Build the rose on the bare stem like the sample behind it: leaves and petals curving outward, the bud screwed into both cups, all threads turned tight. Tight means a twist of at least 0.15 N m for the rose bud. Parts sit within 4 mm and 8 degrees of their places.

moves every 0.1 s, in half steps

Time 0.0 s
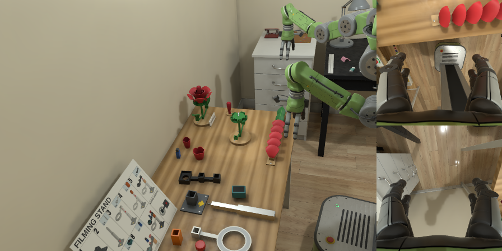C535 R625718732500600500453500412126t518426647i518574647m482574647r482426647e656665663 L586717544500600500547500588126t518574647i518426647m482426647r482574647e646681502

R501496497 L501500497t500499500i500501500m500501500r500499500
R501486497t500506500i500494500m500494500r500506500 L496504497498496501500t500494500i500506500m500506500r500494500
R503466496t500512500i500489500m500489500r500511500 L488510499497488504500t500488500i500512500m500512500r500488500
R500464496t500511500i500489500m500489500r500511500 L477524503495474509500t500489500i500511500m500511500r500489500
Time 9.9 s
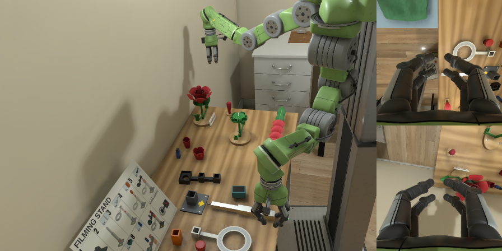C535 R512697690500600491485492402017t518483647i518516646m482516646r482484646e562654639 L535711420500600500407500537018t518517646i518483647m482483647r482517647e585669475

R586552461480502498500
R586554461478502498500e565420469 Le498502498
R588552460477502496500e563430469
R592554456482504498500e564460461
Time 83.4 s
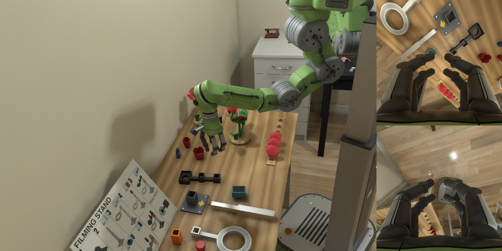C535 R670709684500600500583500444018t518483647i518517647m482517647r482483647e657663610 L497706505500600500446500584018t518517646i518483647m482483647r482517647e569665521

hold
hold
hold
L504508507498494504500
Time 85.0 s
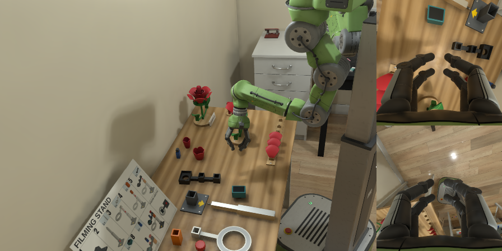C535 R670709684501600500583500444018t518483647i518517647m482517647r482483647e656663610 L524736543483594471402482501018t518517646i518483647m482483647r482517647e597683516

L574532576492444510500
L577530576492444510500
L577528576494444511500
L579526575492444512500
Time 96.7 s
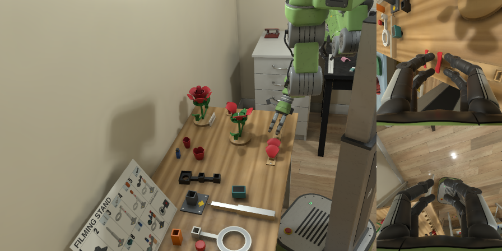C535 R670709684500600500583500444018t518483647i518517647m482517647r482483647e656663610 L573751580454576455521558578018t518517647i518483647m482483646r482517647e589666541

L505526479484518485500
L503512489493508493500
hold
hold
hold
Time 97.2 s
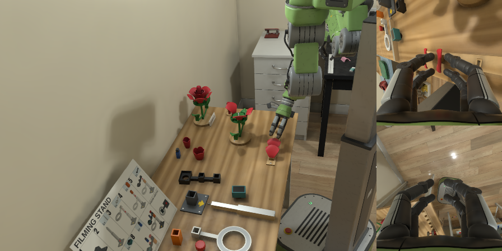C535 R670709684500600500583500444018t518483647i518517647m482517647r482483647e656663610 L573753579455576454528561574018t518517647i518483647m482483646r482517647e589667542

hold
L498506491
L495512486
L490522474
L487528468
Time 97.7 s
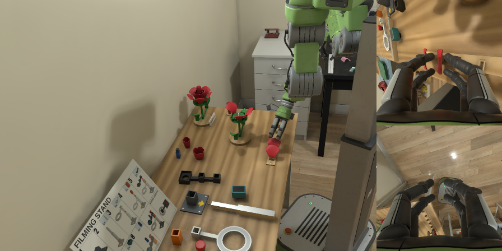C535 R670709684500600500583500444018t518483647i518517647m482517647r482483647e656663610 L572755576455577454528561574018t518517647i518483647m482483646r482517647e588668540

L489530467
L491526476501502499500t500497500i500503500m500502500r500497500
L494518481t500495500i500505500m500504500r500495500
L496512487t500495500i500505500m500504500r500495500
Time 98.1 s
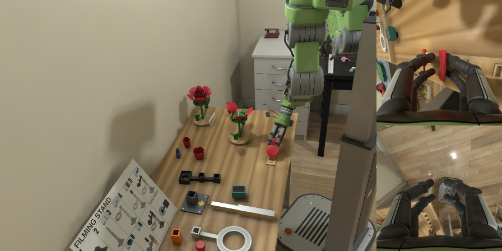C535 R670709684500600500583500444018t518483647i518517647m482517647r482483647e656663610 L570761571455577454529561574013t518514647i518485647m482485646r482515647e587670536

Lt500495500i500505500m500504500r500495500
Lt500495500i500505500m500504500r500495500
Lt500495500i500505500m500504500r500495500
Lt500495500i500506500m500505500r500495500
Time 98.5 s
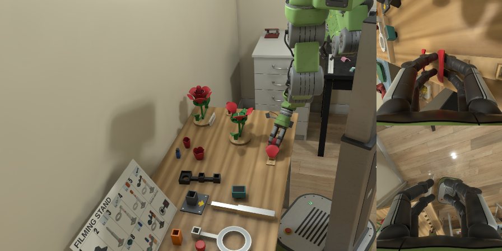C535 R670709684500600500583500444018t518483647i518517647m482517647r482483647e656663610 L570762570455577455529561574003t518509647i518490647m482489646r482509647e587671536

Lt500500499i500501499m500505500r500495499
Lt500495498i500508497m500505498r500494498
Lt500486493i500520489m500517491r500482490
Lt500477488i500530482m500528483r500471482
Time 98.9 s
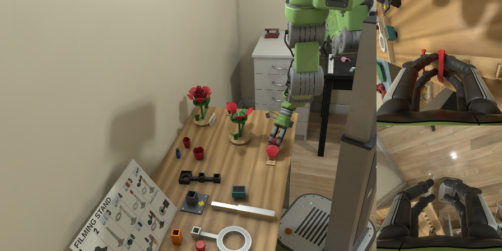C535 R670709684500600500583500444018t518483647i518517647m482517647r482483647e656663610 L570762570455577455529561574000t518507647i518492647m482492646r482507647e587671536

Lt500476486i500534478m500531480r500468479
Li500533479m500530481r500469480
hold
L500494497
L500488497
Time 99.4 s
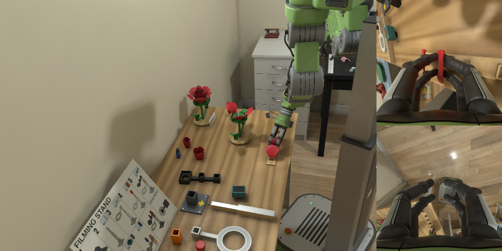C535 R670709684500600500583500444018t518483647i518517647m482517647r482483647e656663610 L570761570455577455529561574000t519506646i518492646m482492646r482506646e587670536

L501476499
L501466501501500501500
L503452516504500502500
L505442533507502502500e503468506
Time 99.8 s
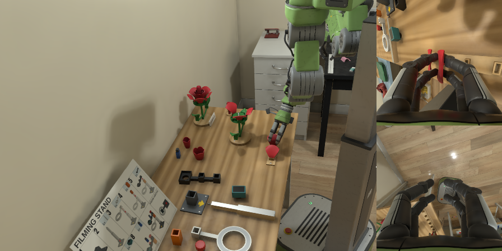C535 R670709684500600500583500444018t518483647i518517647m482517647r482483647e656663610 L571754572454577456528559575000t519506646i518492646m482492646r482506646e587667534

L508438560515508505500
L509440578522512510500
L503444587524514508500
L494446589521516505500
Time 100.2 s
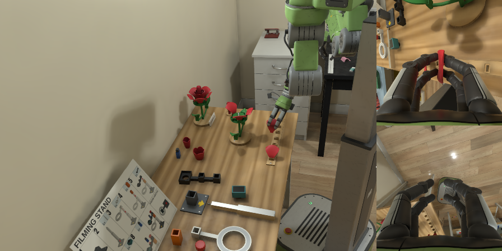C535 R670709684500600500583500444018t518483647i518517647m482517647r482483647e656663610 L572742588448580471532550581000t519506646i518492646m482492646r482506646e588662536

L480448591514518504500
L465450589507520502500
L452454584499522499500
L444456581494524497500
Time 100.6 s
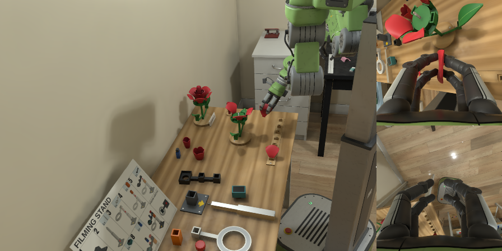C535 R670709684500600500583500444018t518483647i518517647m482517647r482483647e656663610 L565732607445581483543546578000t519506646i518492646m482492646r482506646e588659545

L434456573489522497500
L428456560485520498500
L421458523480510499500e480486543
L423464486477500502500
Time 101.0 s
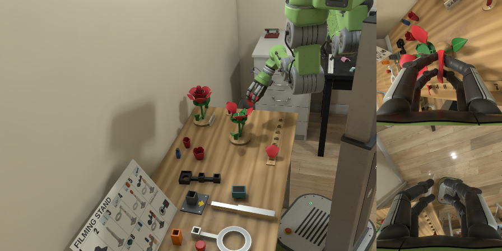C535 R670709684500600500583500444018t518483647i518517647m482517647r482483647e656663610 L550723619444581480553553566000t519506646i518492646m482492646r482506646e585655556

L441488467481496503500
Re501498501 L462508467488496505500e490516501
L481520474
L492516485
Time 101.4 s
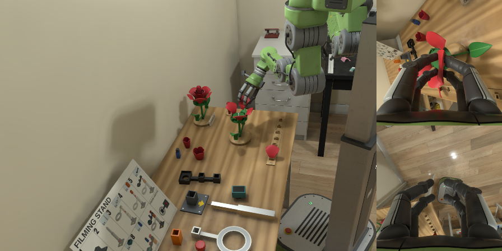C535 R670709684500600500583500444018t518483647i518517647m482517647r482483647e656663610 L541723614443577471550560562000t519506646i518492646m482492646r482506646e583657557

L499510496
hold
hold
hold
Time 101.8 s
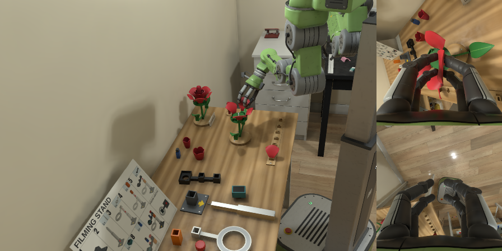C535 R670709684500600500583500444018t518483647i518517647m482517647r482483647e656663610 L541724614443577471550560562000t519506646i518492646m482492646r482506646e582658557

hold
hold
hold
L500498494
hold
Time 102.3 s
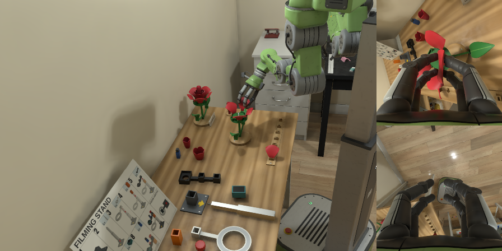C535 R670709684500600500583500444018t518483647i518517647m482517647r482483647e656663610 L541724613443577471550560562000t519506646i518492646m482492646r482506646e583658556

L500498497
hold
hold
L500504497499500501500
L501508499
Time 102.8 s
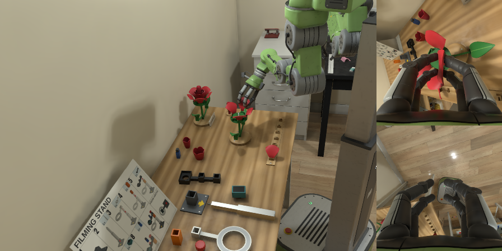C535 R670709684500600500583500444018t518483647i518517647m482517647r482483647e656663610 L541725613443577471550561562000t519506646i518492646m482492646r482506646e583658557

L501512499499500501500
L500516497
L500518497
L500518497
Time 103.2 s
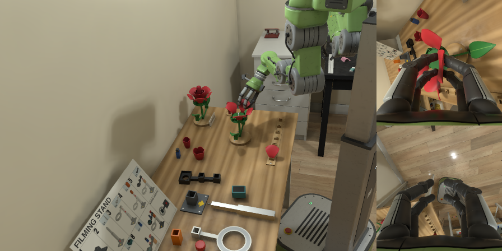C535 R670709684500600500583500444018t518483647i518517647m482517647r482483647e656663610 L541728613442576470549562561000t519506646i518492646m482492646r482506646e583659558

L500512497
L500508497r500470481
hold
hold
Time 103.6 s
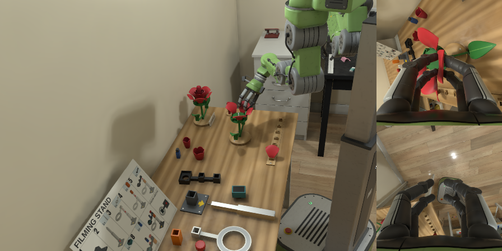C535 R670709684500600500583500444018t518483647i518517647m482517647r482483647e656663610 L541730613442576470549562561000t519506646i518492646m482492646r482506646e583660558

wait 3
Lt500488494i500518491m500517492r500484492
Lt501500500i500501500m500501500r500499500
Lt500501500i500499500m500499500r500501500
Lt500501500i500499500m500499500r500501500
Lt500501499i500499499m500499499r500501499
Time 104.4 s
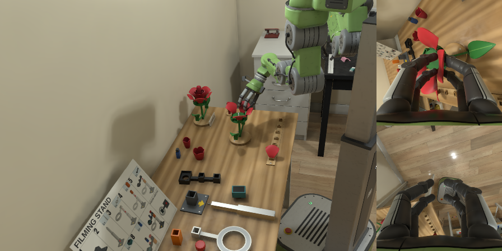C535 R670709684500600500583500444018t518483647i518517647m482517647r482483647e656663610 L541730613442576470549562561003t519508647i518490647m482490646r482508646e583660558

Lt500502499i500498499m500498499r500502499
Lt500509500i500492500m500492500r500509500
Lm500492500
Li500495500m500495501r500506501
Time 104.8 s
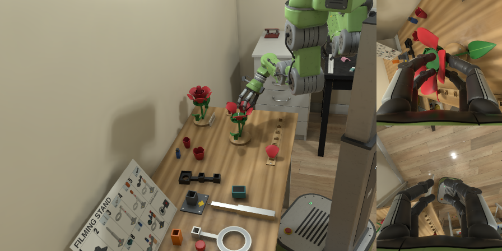C535 R670709684500600500583500444018t518483647i518517647m482517647r482483647e656663610 L541730613442576470549562561016t519515647i518484647m482484646r482515646e583660558

Li500499500m500499501
hold
Lm500501500
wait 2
L503494500
L505488506
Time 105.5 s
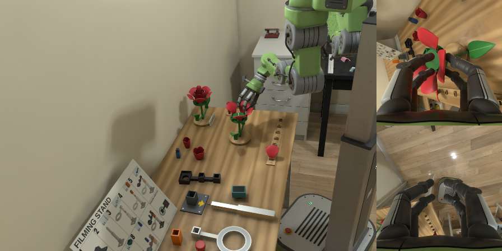C535 R670709684500600500583500444018t518483647i518517647m482517647r482483647e656663610 L541729614442576470549562561019t519517647i518483647m482483647r482517647e583660558

L512476513
L523468520501496501500
L547466514511486501500
L571474501520474498500
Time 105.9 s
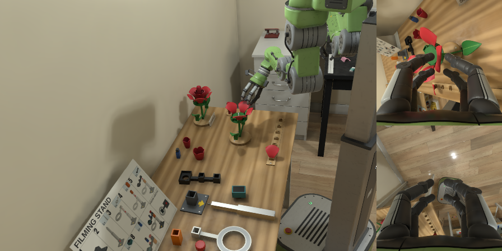C535 R670709684500600500583500444018t518483647i518517647m482517647r482483647e656663610 L548723617444577471545558568019t519517647i518483647m482483647r482517647e584657561

L583490476524462500500
L583506454523456501500
L568524432514460504500
L551538419501468504500
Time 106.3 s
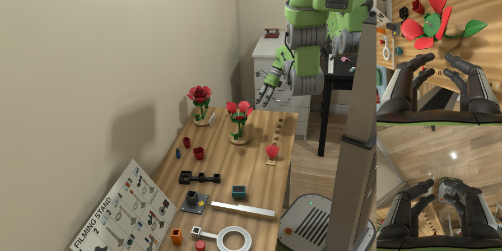C535 R670709684500600500583500444018t518483647i518517647m482517647r482483647e656663610 L564726607451581467523549584019t519517647i518483647m482483647r482517647e588659554

L532548414490478501500
L520554412485486495500
L510556410484490488500
L504558410484492482500
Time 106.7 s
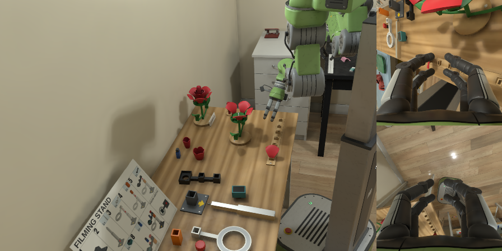C535 R670709684500600500583500444018t518483647i518517647m482517647r482483647e656663610 L568737589459579454517556581019t519517647i518483647m482483647r482517647e587663546

L501558412485494478500
L497558413487496477500
L497554422488496475500
L496548430490496480500
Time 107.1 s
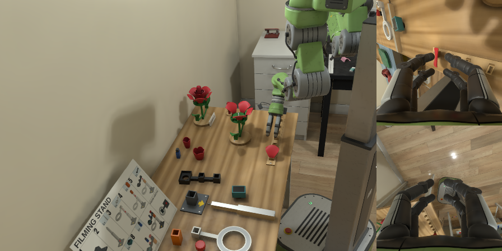C535 R670709684500600500583500444018t518483647i518517647m482517647r482483647e656663610 L568749572474580445525560576019t519517647i518483647m482483647r482517647e585667536

L498534450492498485500
L500520467496498490500
L501510486
hold
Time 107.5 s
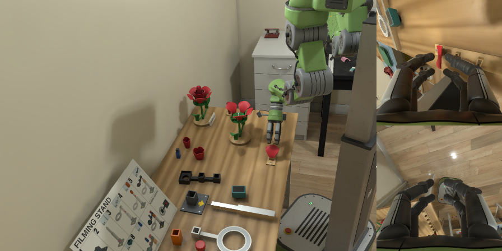C535 R670709684500600500583500444018t518483647i518517647m482517647r482483647e656663610 L568753566479579443527561575019t519517647i518483647m482483647r482517647e585669533

hold
L499498499
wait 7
L499506493
L495512486
